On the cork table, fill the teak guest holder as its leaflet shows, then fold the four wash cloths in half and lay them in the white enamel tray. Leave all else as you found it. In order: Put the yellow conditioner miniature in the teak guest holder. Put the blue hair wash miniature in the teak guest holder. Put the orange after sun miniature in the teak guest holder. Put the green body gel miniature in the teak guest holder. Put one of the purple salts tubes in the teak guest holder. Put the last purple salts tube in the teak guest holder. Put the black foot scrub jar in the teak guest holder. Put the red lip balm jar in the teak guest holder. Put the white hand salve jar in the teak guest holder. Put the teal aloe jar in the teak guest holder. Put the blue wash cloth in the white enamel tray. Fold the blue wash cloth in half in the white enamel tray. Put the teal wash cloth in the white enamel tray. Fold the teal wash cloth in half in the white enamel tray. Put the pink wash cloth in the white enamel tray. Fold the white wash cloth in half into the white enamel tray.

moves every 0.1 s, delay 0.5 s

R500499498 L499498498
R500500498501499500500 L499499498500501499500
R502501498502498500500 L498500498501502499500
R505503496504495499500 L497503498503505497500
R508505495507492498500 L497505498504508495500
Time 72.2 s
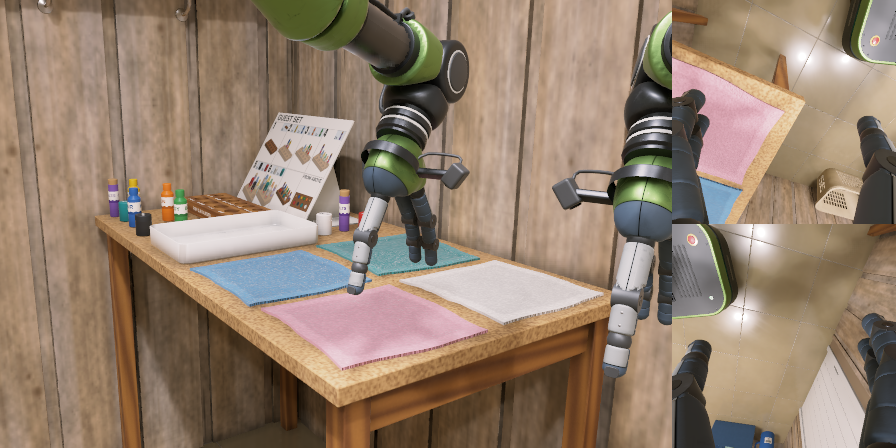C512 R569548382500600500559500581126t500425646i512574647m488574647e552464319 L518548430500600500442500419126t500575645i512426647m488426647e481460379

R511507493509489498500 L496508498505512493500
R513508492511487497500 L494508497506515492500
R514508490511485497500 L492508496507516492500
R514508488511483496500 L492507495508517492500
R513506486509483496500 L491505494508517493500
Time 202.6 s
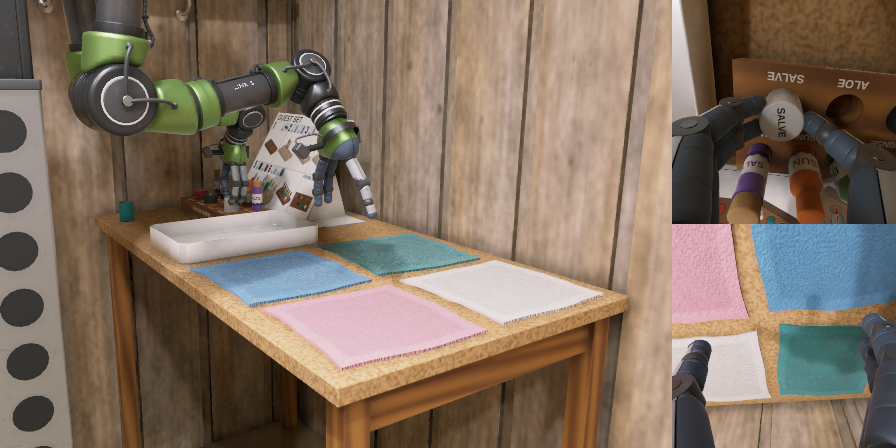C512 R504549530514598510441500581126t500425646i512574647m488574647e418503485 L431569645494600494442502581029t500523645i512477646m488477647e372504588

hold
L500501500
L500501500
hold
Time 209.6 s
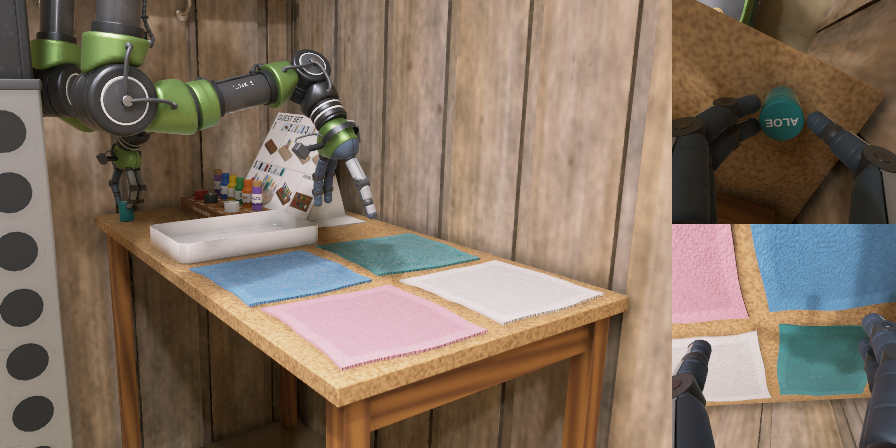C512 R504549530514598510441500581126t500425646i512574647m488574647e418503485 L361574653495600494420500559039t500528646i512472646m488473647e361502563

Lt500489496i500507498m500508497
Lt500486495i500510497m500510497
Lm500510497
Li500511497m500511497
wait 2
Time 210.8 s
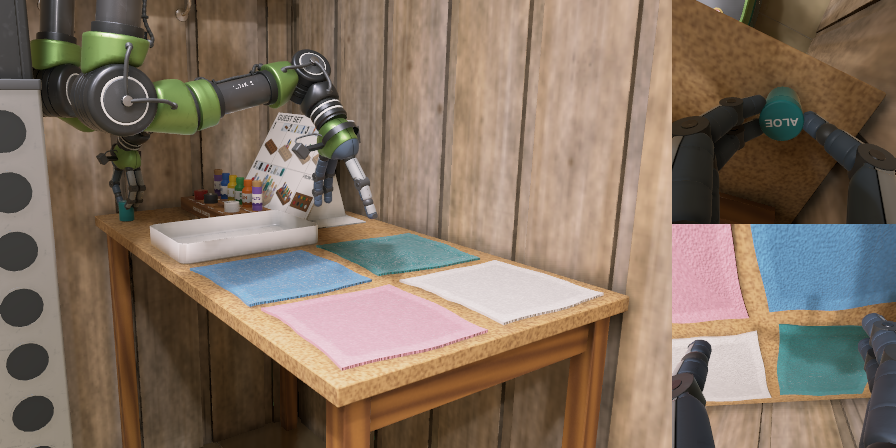C512 R504549530514598510441500581126t500425646i512574647m488574647e418503485 L361574653495600494420500559029t500523645i512477647m488477647e361502563

L542481496499508500500
L547490494499508499500
L549496493499509499500
L549498493499509499500
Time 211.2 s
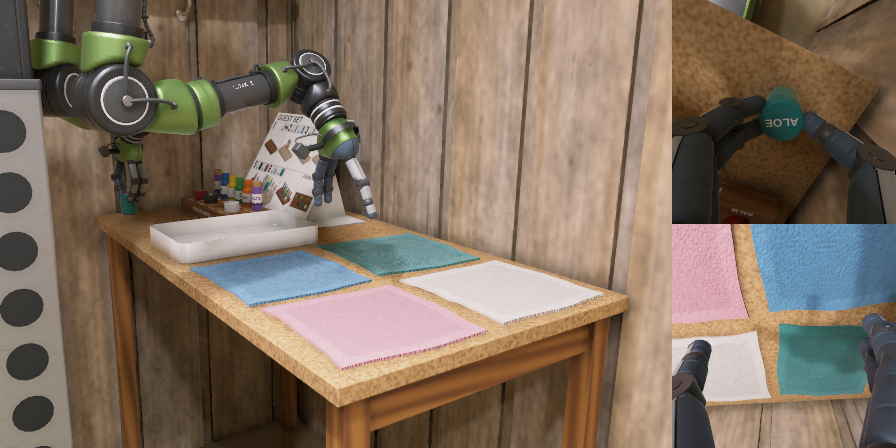C512 R504549530514598510441500581126t500425646i512574647m488574647e418503485 L363568653495600494420500559029t500523645i512477647m488477647e361502563

L550498494499510499500
L550498495500510498500
L550498497499510498500
L549499500499510498500
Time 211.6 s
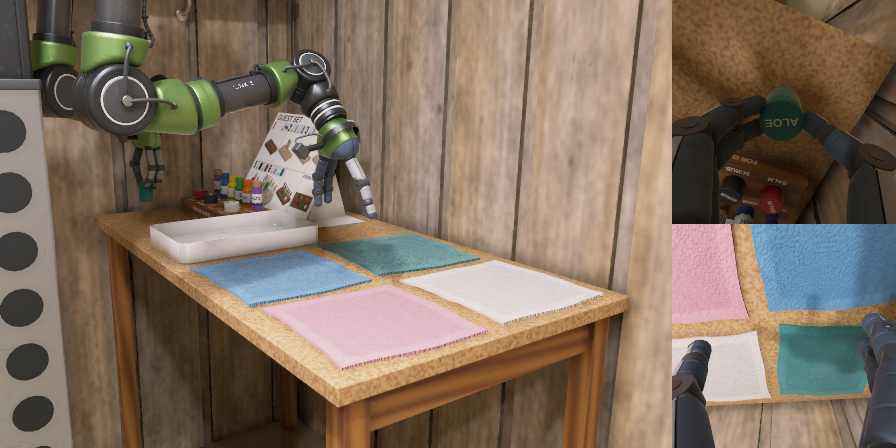C512 R504549530514598510441500581126t500425646i512574647m488574647e418503485 L376560653494600494425500566029t500523645i512477647m488477647e357502566

L549500507499511499500
L546503512499511499500
L539505515
L530508514500504499500
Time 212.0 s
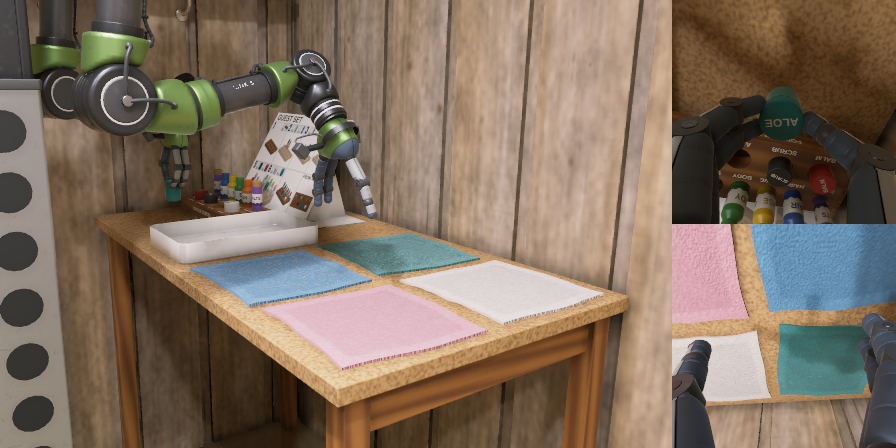C512 R504549530514598510441500581126t500425646i512574647m488574647e418503485 L392560651494600494432501573029t500523645i512477647m488477647e357503573

L519507510
L511506506
hold
L501501501
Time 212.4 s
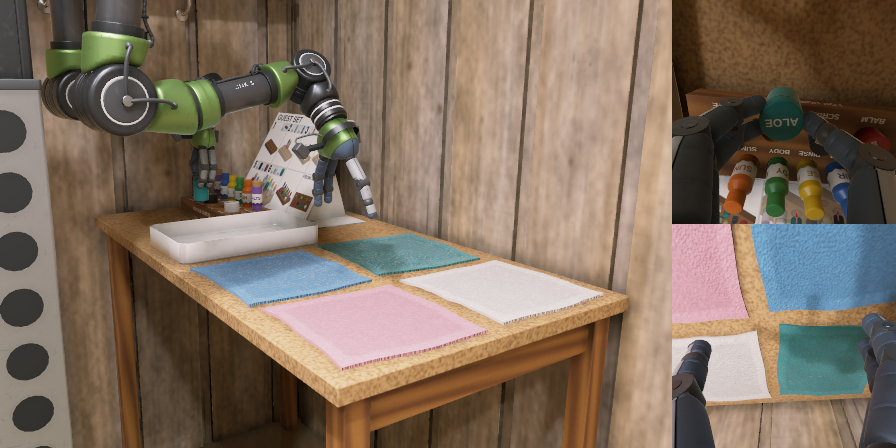C512 R504549530514598510441500581126t500425646i512574647m488574647e418503485 L410560653494600494442502582029t500523645i512477647m488477647e364504583

hold
L500499500
hold
hold
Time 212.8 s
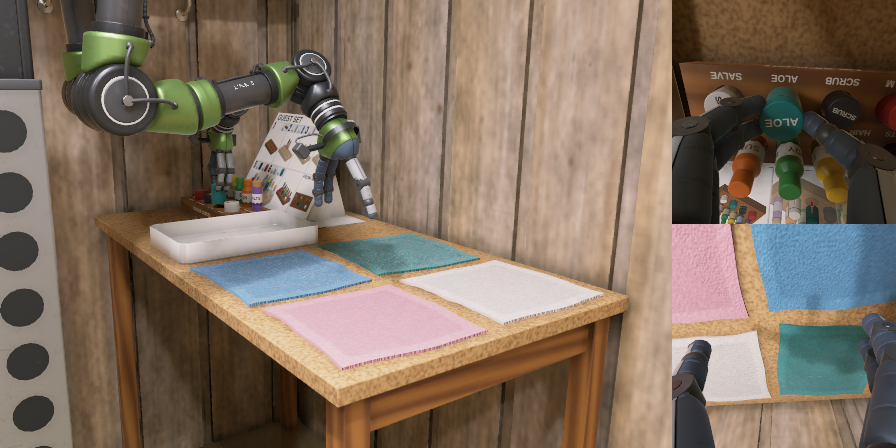C512 R504549530514599510441500581126t500425646i512574647m488574647e418503485 L421563658494600493447503584029t500523645i512477647m488477647e370504588

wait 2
L499500499
L499501500
L499503500
L499504500
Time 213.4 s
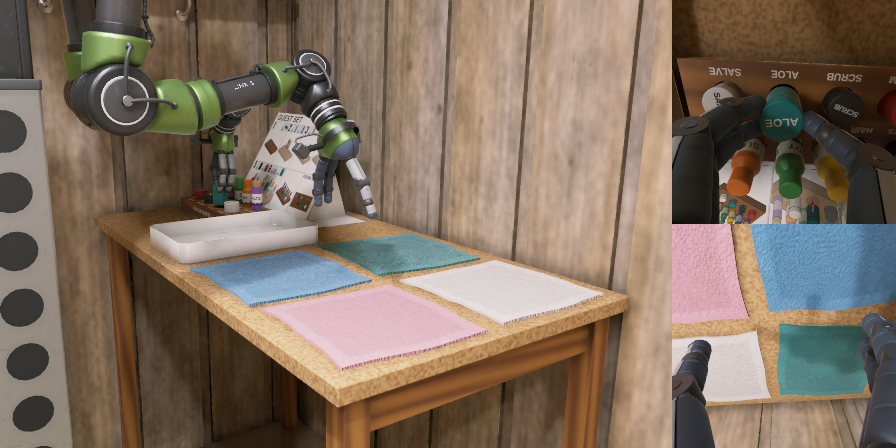C512 R504549530514598510441500581126t500425646i512574647m488574647e418503485 L422563659495600494447503584029t500523645i512477647m488477647e370504589

L499504499
L499505499
L499506499
L500506499
L500506500
L500506500t500489497i500511496m500512496
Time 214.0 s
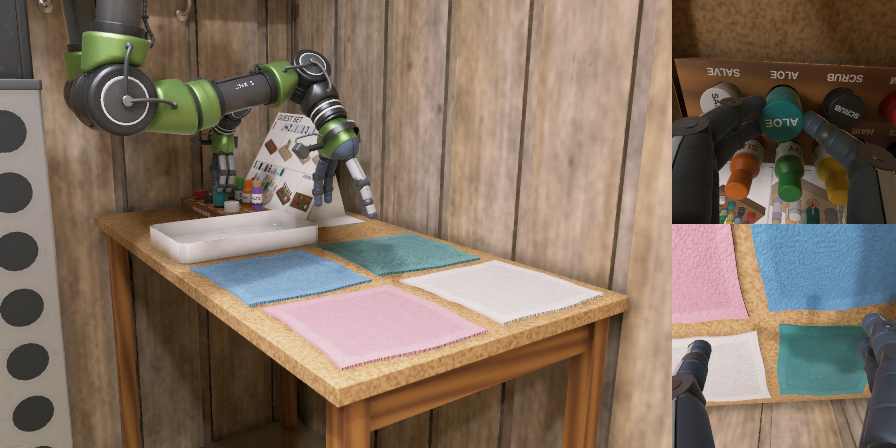C512 R504549530514598510441500581126t500425646i512574647m488574647e418503485 L421564659495600494447503584029t500523645i512477647m488477647e370504589

L499506500
L499506499
L499505499
L499505499
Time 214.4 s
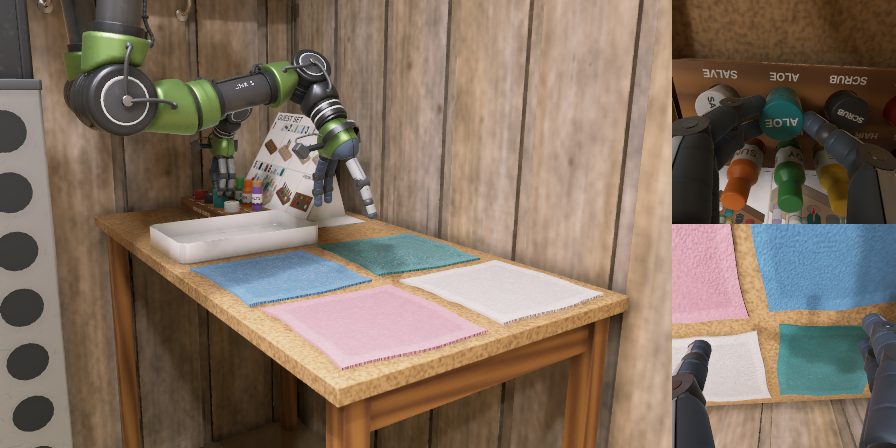C512 R504549530514598510441500581126t500425646i512574647m488574647e418503485 L421566658495600494446503584029t500523645i512477647m488477647e370504589

L499504499
hold
L500502500
L500502500
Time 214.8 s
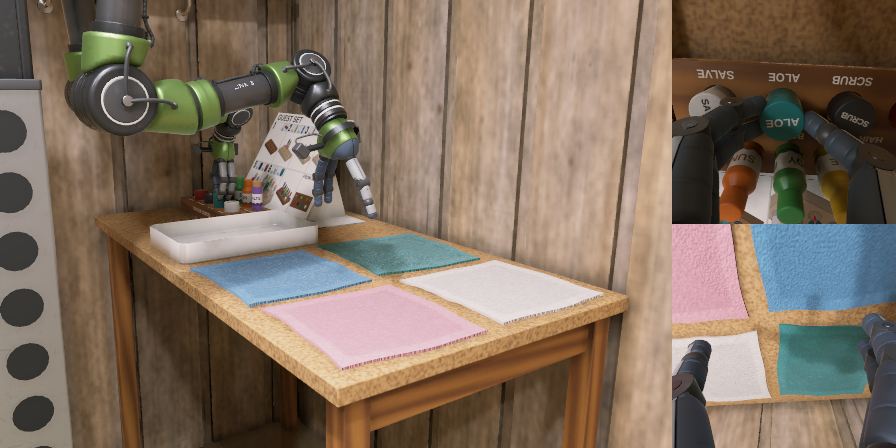C512 R504549530514598510441500581126t500425646i512574647m488574647e418503485 L422569659495600494447503584029t500523645i512477646m488477646e371504589

L500502500
L499501499
L499501499
L499501499
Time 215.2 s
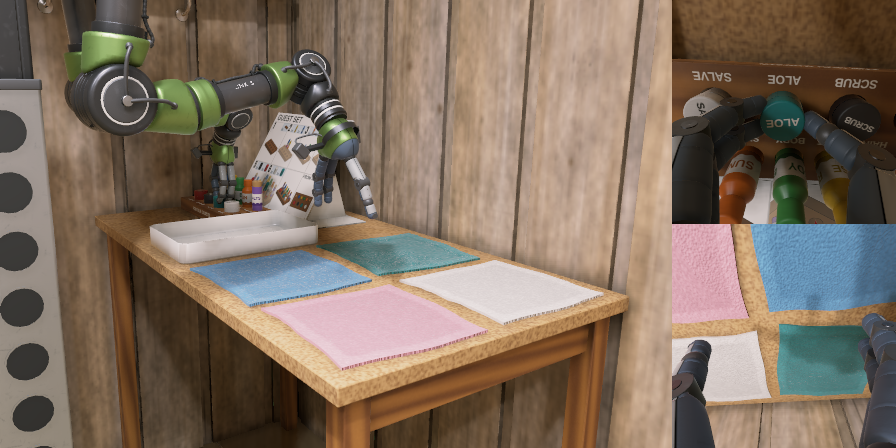C512 R504549530514598510441500581126t500425646i512574647m488574647e418503485 L421571658495600494446503584029t500523645i512477646m488477646e371504589

hold
L499501499
hold
hold
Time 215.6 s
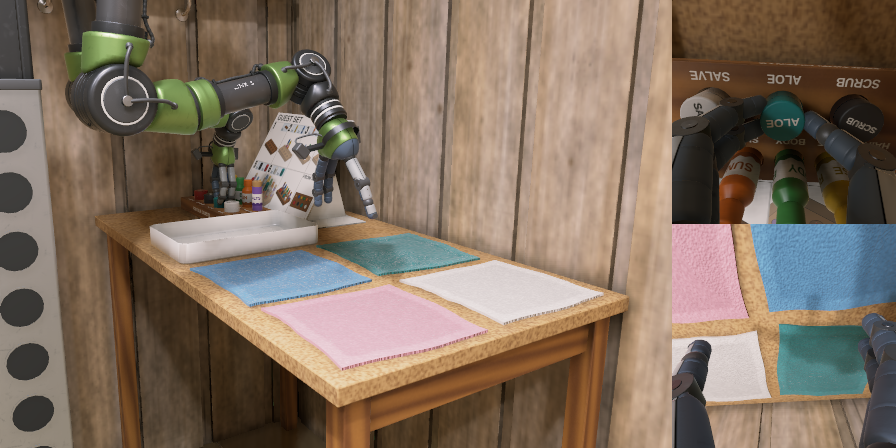C512 R504549530514598510441500581126t500425646i512574647m488574647e418503485 L422572659495600494447503584029t500523645i512477646m488477646e371504589

L499501500t500494499i500505499m500505499
Lt500501500i500501500m500501500
Lt500502500i500499500m500499500
Lt500503500i500498500m500498500
Lt500502500i500497500m500497500
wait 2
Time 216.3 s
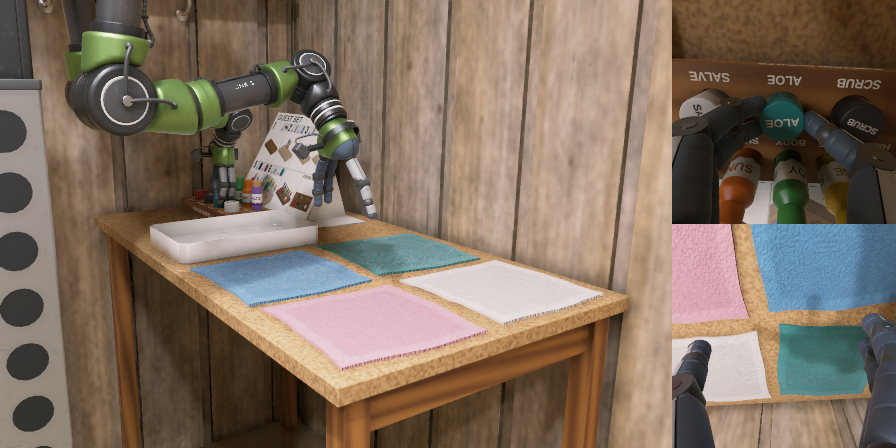C512 R504549530514598510441500581126t500425646i512574647m488574647e418503485 L422572659495600494447502584030t500524645i512477646m488477646e371504589

Lt500501500
Lm500499500
Lt500501500i500499500
L500500499t500501500
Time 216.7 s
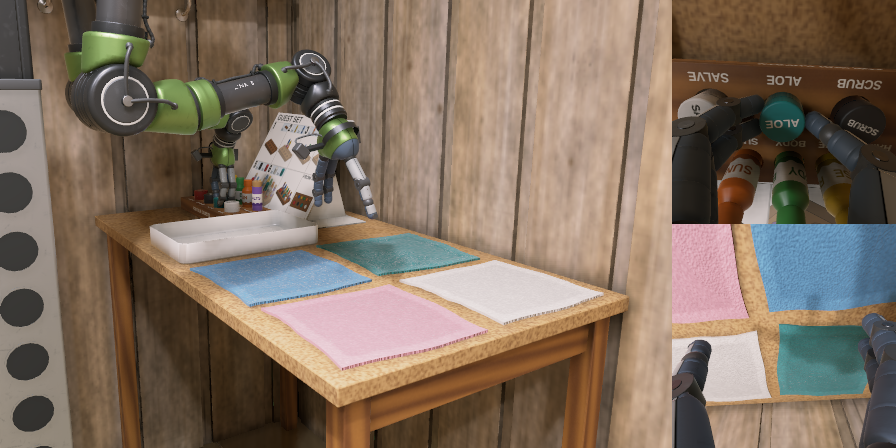C512 R504549530514598510441500581126t500425646i512574647m488574647e418503485 L422572659495600494447503584036t500527645i512474646m488474647e371504589

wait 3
R499500500501501500500 L499493499
R499500501503503500500t500501500i500499500m500499500 L498486499t500502500i500498500m500498500
R500500504506507500500 L496473497
R500499506508511499500 L494463492t500503500i500497500m500497500
R500499508510514499500t500504501i500497501m500497501 L489459480500499499500
R500500508512516499500t500502500i500499500m500499500 L488463470500498498500t500503500i500497500m500497500
R500500509513517499500t500504501i500497501m500497501 L494475469500493494500t500502500
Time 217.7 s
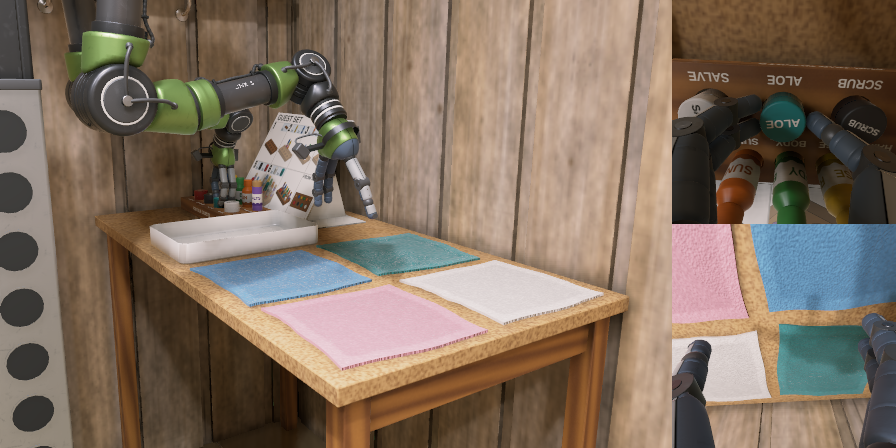C512 R504549530514598510441500581126t500425646i512574647m488574647e418503485 L422572659495600494447503584039t500528645i512473646m488473647e371504589

R500500508513517499500t500500499i500499499m500499499 L504486474501489489500t500502500m500498500
R500499508512517500500t500504501i500497501m500497501 L514495480502486485500
R501499508512518501500t500500499i500499499m500499499 L520499482502485484500t500501500i500499500m500499500
R501498508512518501500t500504501i500498501m500498501 L521499483501484484500t500501500m500499500
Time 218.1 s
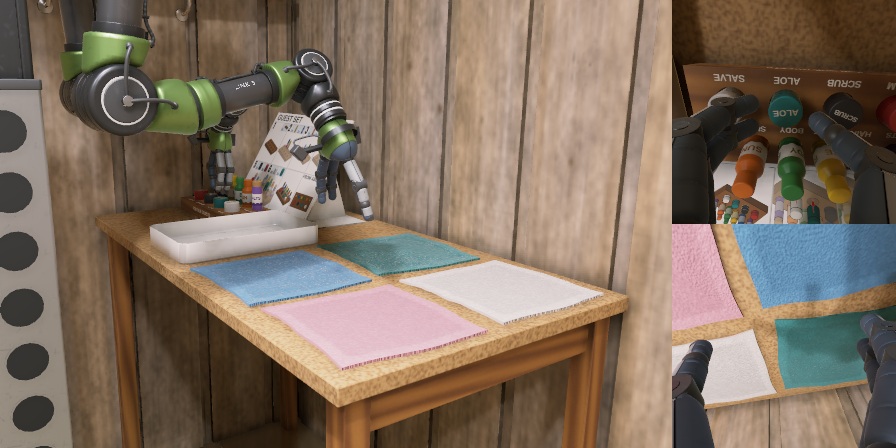C512 R504549533516597517451493587126t500427646i512572647m488572647e418503486 L420560656495600494446503584044t500531645i512470646m488470647e368504586

R501498506511518500500t500500499i500499499m500499499 L521498483500483484500t500502500i500498500m500498500
R501497505511518500500t500503501i500498501m500498501 L520497483500483485500
R501497504510519501500t500499499i500499499m500499499 L520496483500483485500i500498500m500498500
R501497503510519501500t500503501i500498501m500498501 L519495483500483485500
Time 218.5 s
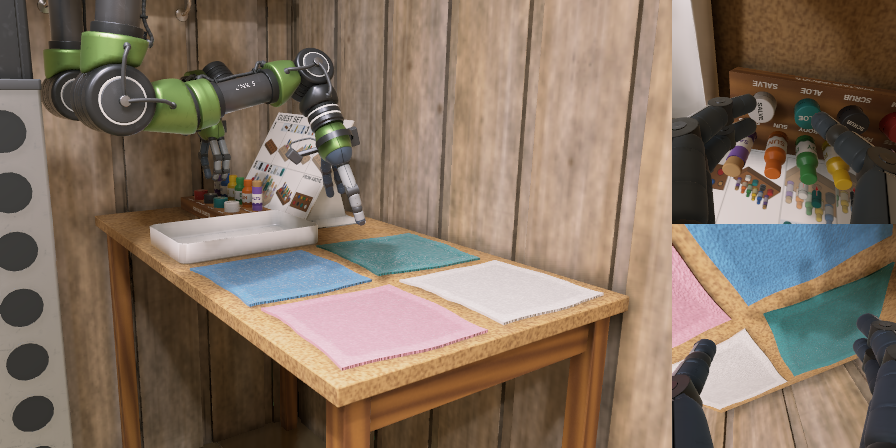C512 R504549536521594527468480593123t500430646i512570647m488570647e418503486 L420554647505600495439507579048t500533645i512468646m488468647e361504581

R502497503510519501500t500500499i500499499m500499499 L518494484499483485500t500501500i500498500
R502497503510519501500t500504501i500498501m500498501 L517494484498483486500m500499500
R501498502510519502500t500500499i500499499m500499499 L516494484498482486500t500502500m500498500
R501498501509519502500t500504501i500497501m500497501 L514493484497482487500
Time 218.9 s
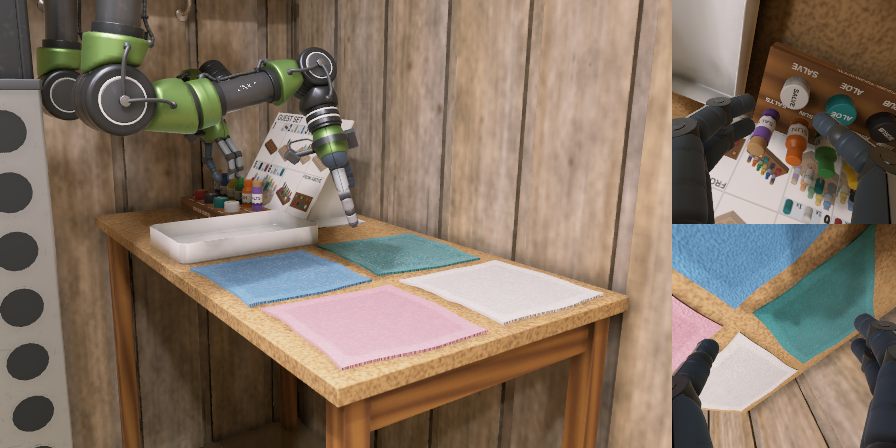C512 R505549539528589536492465593118t500432646i512567647m488567647e418503486 L429553640527596501426520564051t500535645i512467646m488467647e357504579

R501498500508520502500t500500499i500499499m500499499 L513493485497482487500t500502500i500498500m500498500
R501497500508520502500t500503500i500499500m500499500 L513493485496482487500
R501498499508520503500t500508501i500495501m500495501 L512493484496481488500t500502500m500498500
R501498499508519503500t500501500i500499500m500499500 L511493484495481488500t500501500m500499500
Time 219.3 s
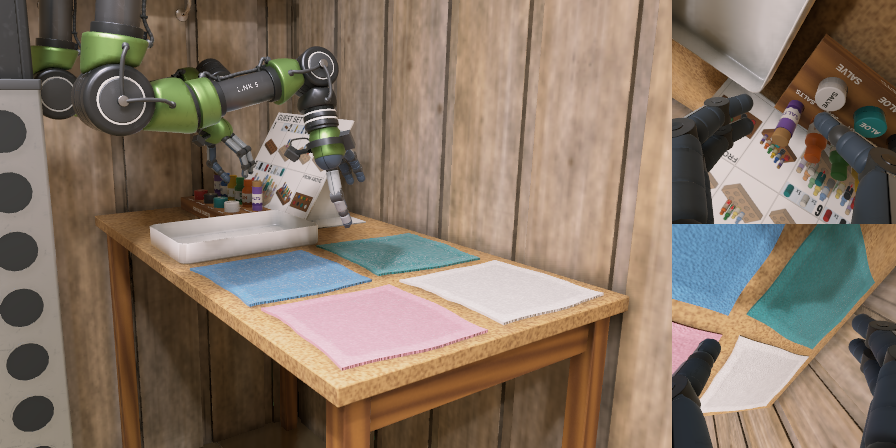C512 R506548540536585539515454588115t500434646i512566647m488566647e417503486 L437551635542590509418534547053t500535645i512465646m488466647e354503577

R501499498508519503500t500505501i500496501m500496501 L510493484495481489500t500502500i500498500m500498500
R501499498507520503500t500498499i500502499m500502499 L509493484494482489500t500501500m500499500
R500499497507520504500t500503500i500499500m500499500 L509493484494482489500t500502500m500498500
R499499497507520504500t500499499i500502499m500502499 L508494483493481490500t500501500
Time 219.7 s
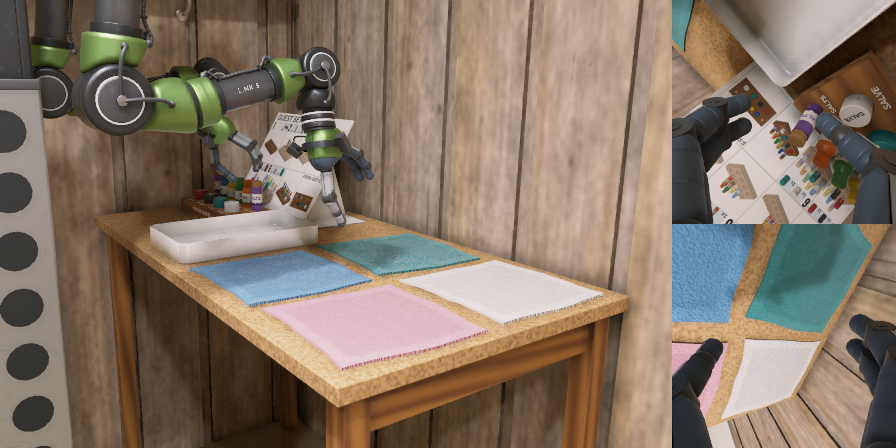C512 R507547541543582538536446576110t500436646i512563647m488563647e417503487 L443549630554583517417548527056t500537645i512464646m488464646e351503577

R499499496507520504500t500505500i500496500m500496500 L507495482493481490500t500502500i500498500m500498500
R498500496506520504500t500499499i500501499m500501499 L506496481492481491500t500501500
R498500496506520505500t500505500i500496500m500496500 L505496481492481491500t500502500m500498500
R498501496506520505500t500497499i500499499m500499499 L505497480491481492500
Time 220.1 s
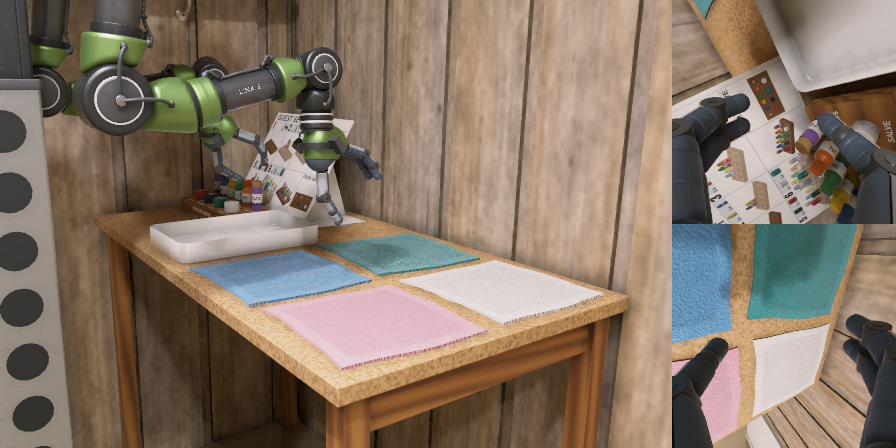C512 R508547540549580534555441559103t500441647i512561648m488561648e417503487 L447547625560576526421561504059t500539645i512462646m488462646e348502577

R498501496506520505500t500498500i500498500m500498500 L505498479490481493500i500498500
R497501496506520505500 L504499477489481493500t500501500m500499500
R496501496505520506500t500501500 L503499476489482494500t500502500m500498500
R495501496505520506500t500505500i500497500m500497500 L502500475489482495500
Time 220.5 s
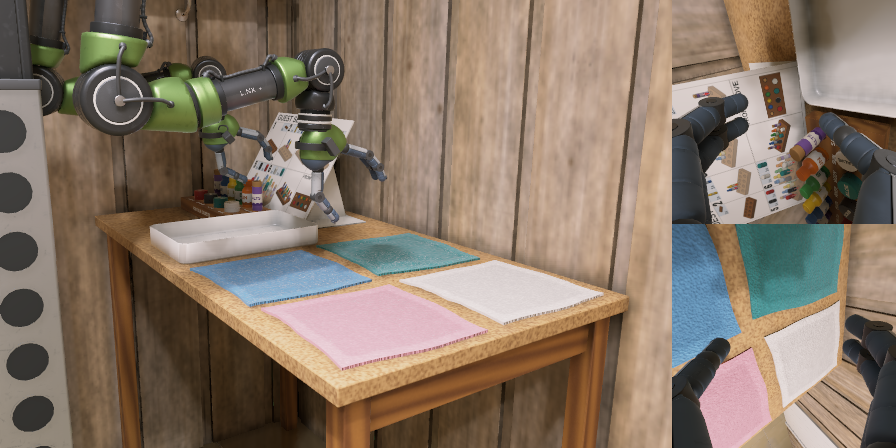C512 R508547539552580528571441538100t500443646i512560647m488560647e417503487 L450545619561571535431570481062t500540645i512461646m488461646e346502579

R495501496505519506500t500502500i500498500m500498500 L501501474488482496500i500498500m500498500
R494501496505519506500t500505500i500495500m500495500 L501502472487482496500t500501500
R494502497505519507500t500500499i500498500m500498500 L499503470487482497500t500501500m500498500
R493502497505520508500t500504500i500498500m500498500 L499503468486482498500
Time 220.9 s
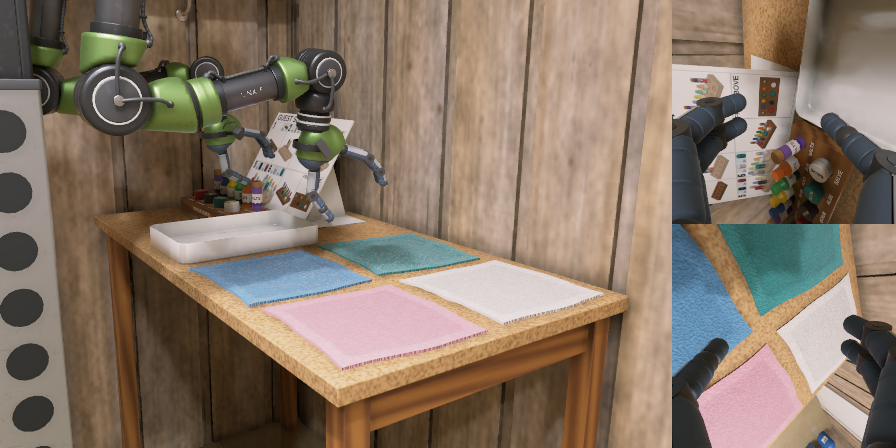C512 R507547537553582520581444514101t500441646i512558647m488558647e417503488 L452544611559569542445572457065t500541645i512460646m488460646e345502581

R492502497505520508500t500501500 L497504467486482499500t500502500i500498500
R492502498504519508500t500499500 L497504465485483500500
R491502498504519508500t500499500i500501500m500501500 L495505464485483501500t500502500m500498500
R491501499504519509500i500499500m500499500 L494505462485484502500
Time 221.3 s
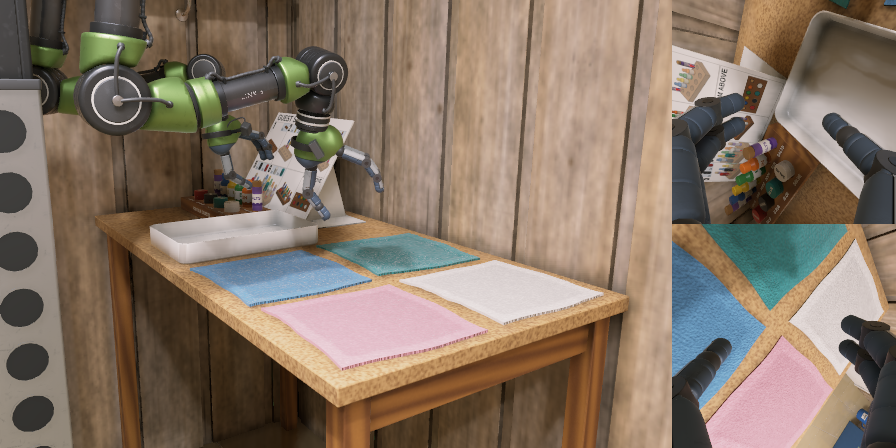C512 R506548536551585512586450490095t500444646i512556647m488556647e417503488 L453544602553572544462567437068t500543645i512458646m488458646e345502583

R490501499504519509500t500501500i500497500m500497500 L492505461485484503500t500502500i500498500
R489501500504519509500t500505500 L491505459485484505500
R488501500504518510500t500502500 L490504458484484506500m500498500
R488501501504518510500t500505500i500497500m500497500 L489504457484485506500
